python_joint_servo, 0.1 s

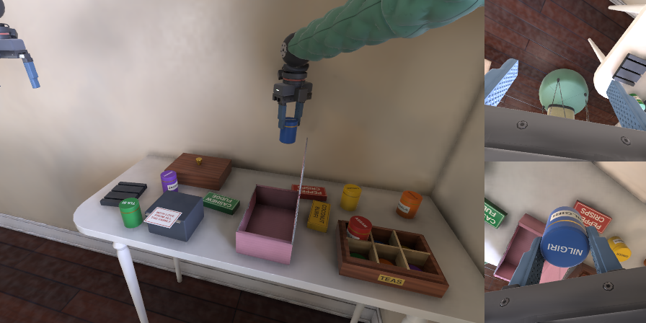R joints 55 76 -71 90 81 -76 -15, 703 -677 249, 0 0 -100, 48 -88 0, 51. L joints 58 39 -61 106 68 -103 58, 750 156 351, 0 0 -100, 0 -100 0, 110. Torso joints 889. Base. Camera -23 -516 505, 88 -2 -47, -1 -100 1
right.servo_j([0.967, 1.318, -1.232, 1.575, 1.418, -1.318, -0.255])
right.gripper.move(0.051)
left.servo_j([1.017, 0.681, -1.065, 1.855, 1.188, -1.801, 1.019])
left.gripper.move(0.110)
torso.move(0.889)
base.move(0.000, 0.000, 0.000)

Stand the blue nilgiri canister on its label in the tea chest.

right.servo_j([0.991, 1.358, -1.220, 1.540, 1.453, -1.345, -0.331])
right.gripper.move(0.042)
left.servo_j([1.017, 0.682, -1.064, 1.857, 1.189, -1.802, 1.019])
